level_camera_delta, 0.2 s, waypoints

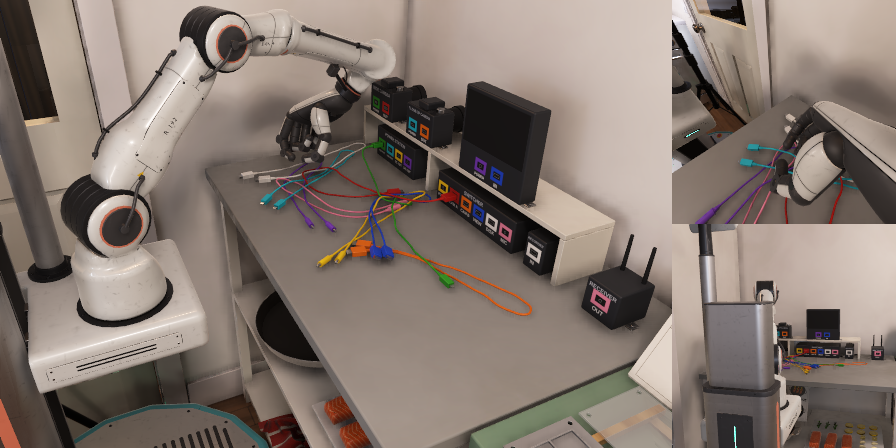R -93 569 1257, -22 87 -45, -78 12 61, 10, tips 25 44 154, 25 89 157, 9 62 105, -14 57 94, -30 56 84. Base. Camera 1504, 0 51 86, 100 1 0

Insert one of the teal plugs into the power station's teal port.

R485516480504476507500t500499500i500500500m500500500r500500500l500500500 B500500500
